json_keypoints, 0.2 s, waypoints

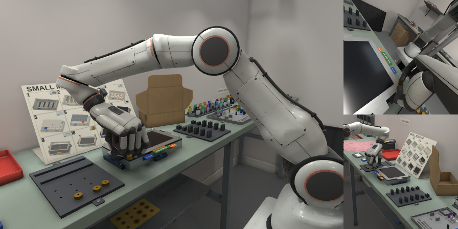R 520 189 42, -3 -4 -100, -87 -49 5, 3, tips 25 49 155, 26 83 157, 9 64 89, -15 61 80, -31 59 72. Base. Camera 11 531 339, 66 -71 -25, -73 -68 -2
{"arm": {"points": [523.8, 194.4, 161.6, 529.9, 195.2, 41.2, 509.5, 183.8, 42.4], "thumb": [24.6, 48.7, 154.6], "index": [25.7, 82.8, 157.0], "middle": [9.1, 63.8, 89.0], "ring": [-14.6, 60.6, 79.6], "little": [-31.2, 58.9, 72.5]}, "base": [0.0, 0.0, 0.000]}

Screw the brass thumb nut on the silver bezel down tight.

{"arm": {"points": [527.0, 192.4, 159.5, 531.6, 194.2, 39.1, 509.0, 188.1, 40.4], "thumb": [24.6, 47.7, 154.6], "index": [25.7, 83.8, 157.0], "middle": [9.1, 63.8, 88.9], "ring": [-14.9, 61.1, 79.2], "little": [-30.5, 58.9, 72.5]}, "base": [0.1, 0.0, 0.000]}
